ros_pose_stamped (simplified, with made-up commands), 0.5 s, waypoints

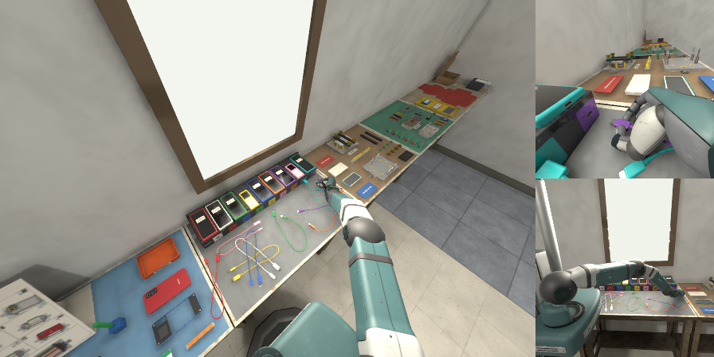R 645 569 -2, 4 73 -68, 100 -4 1, 4, tips 20 33 107, 18 59 108, 7 46 65. Base. Head 52 50. Camera -13 234 825, 40 51 -77, 79 -62 0
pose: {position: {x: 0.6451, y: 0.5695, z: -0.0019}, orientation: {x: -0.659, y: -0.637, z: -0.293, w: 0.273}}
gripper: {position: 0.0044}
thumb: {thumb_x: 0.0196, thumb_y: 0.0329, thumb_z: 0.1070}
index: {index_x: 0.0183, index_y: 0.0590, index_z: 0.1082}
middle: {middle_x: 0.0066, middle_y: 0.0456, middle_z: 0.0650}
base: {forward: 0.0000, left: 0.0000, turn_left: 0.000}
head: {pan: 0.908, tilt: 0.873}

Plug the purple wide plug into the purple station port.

pose: {position: {x: 0.6321, y: 0.5796, z: 0.0110}, orientation: {x: -0.655, y: -0.644, z: -0.280, w: 0.278}}
gripper: {position: 0.0000}
thumb: {thumb_x: 0.0196, thumb_y: 0.0467, thumb_z: 0.0991}
index: {index_x: 0.0211, index_y: 0.0447, index_z: 0.0996}
middle: {middle_x: 0.0065, middle_y: 0.0457, middle_z: 0.0617}
